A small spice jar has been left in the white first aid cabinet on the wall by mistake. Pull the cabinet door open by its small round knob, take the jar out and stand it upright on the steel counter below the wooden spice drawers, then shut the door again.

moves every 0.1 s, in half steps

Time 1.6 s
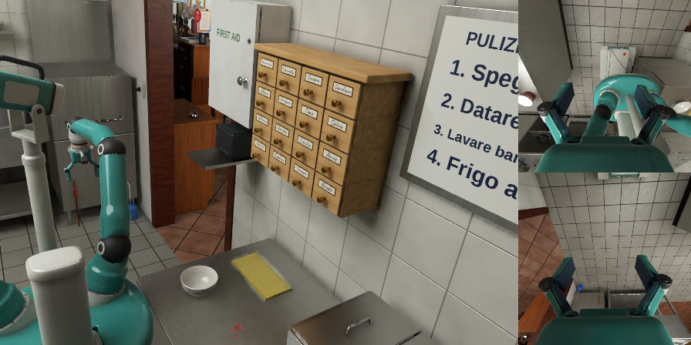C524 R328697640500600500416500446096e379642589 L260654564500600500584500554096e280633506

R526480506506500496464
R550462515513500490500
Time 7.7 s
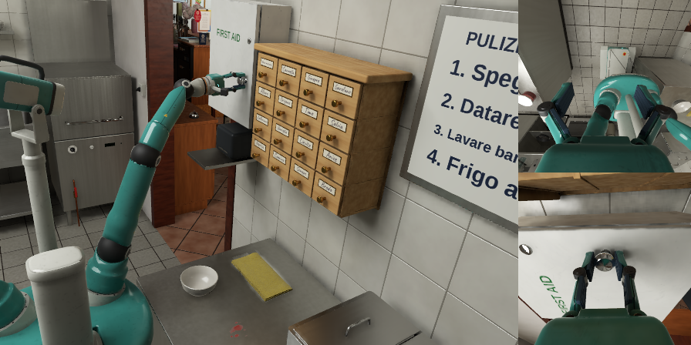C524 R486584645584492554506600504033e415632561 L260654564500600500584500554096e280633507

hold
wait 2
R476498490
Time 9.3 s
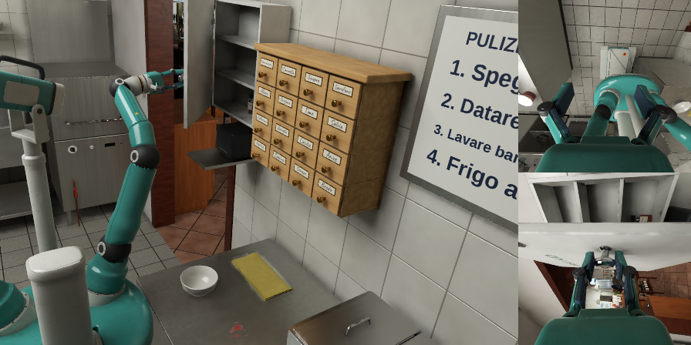C524 R429584638583488555510599506034e415632558 L260654564500600500584500554096e280633507

R403498535507498494500
R406498543507496494500
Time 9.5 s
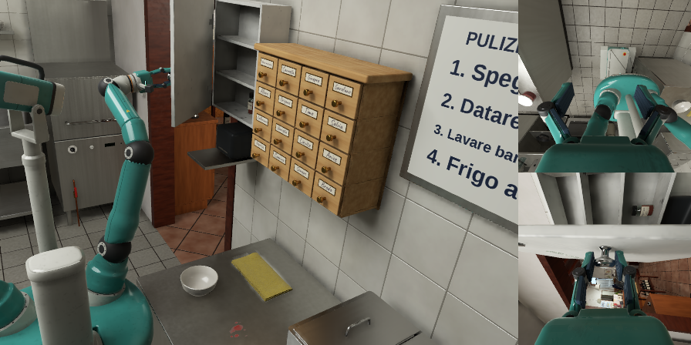C524 R418584642583487555511599507034e408631564 L260654564500600500584500554096e280633507

R409498546508496492500
R412498554508498492500
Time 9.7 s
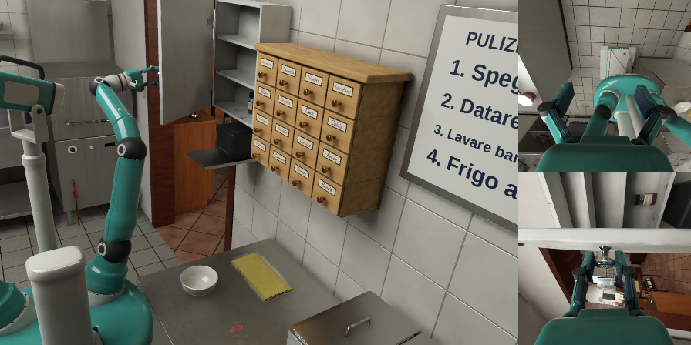C524 R411583646582485555513599508034e401631569 L260654564500600500584500554096e280633506

R417498558508498492500
R425498560506498492500
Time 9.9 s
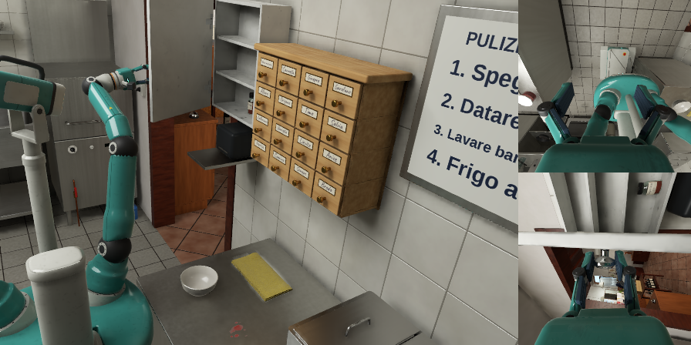C524 R400583653582482555515598510034e391633575 L260654564500600500584500554096e280633506

R435498557506498490500
R447498549
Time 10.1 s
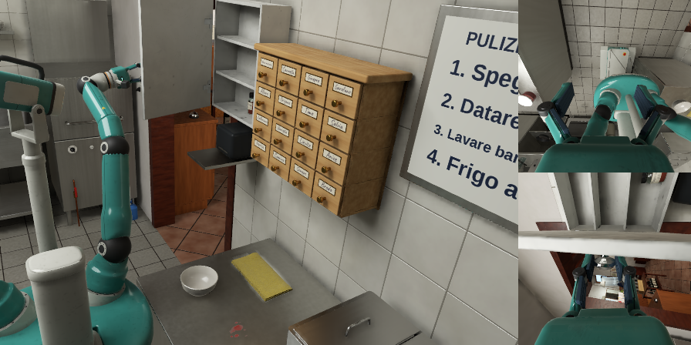C524 R393583660581479555517598512034e382636581 L260654564500600500584500554096e280633506

R460498538505498493500
R474498521
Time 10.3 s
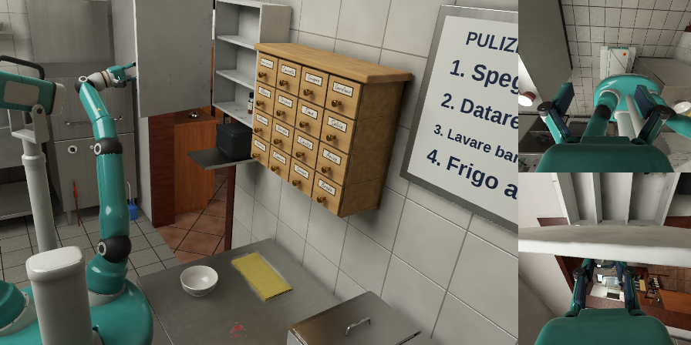C524 R389583664581477554518597513034e376640586 L260654564500600500584500554096e280633506

hold
hold
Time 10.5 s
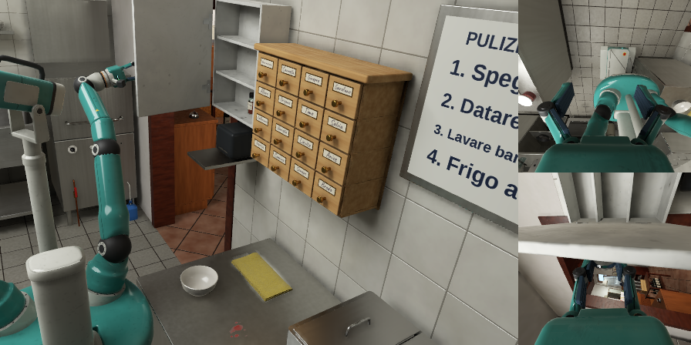C524 R388583665581477554519597514033e374641587 L260654565500600500584500554096e280633507

R494498500500498496500
hold
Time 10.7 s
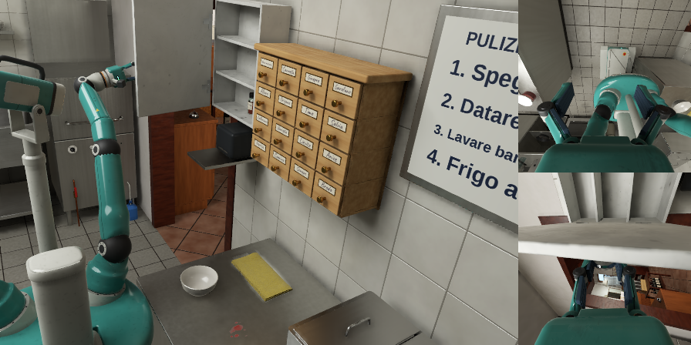C524 R388583665580477555519597514033e375641587 L260654564500600500584500554096e280633507

hold
R494498500500498496518
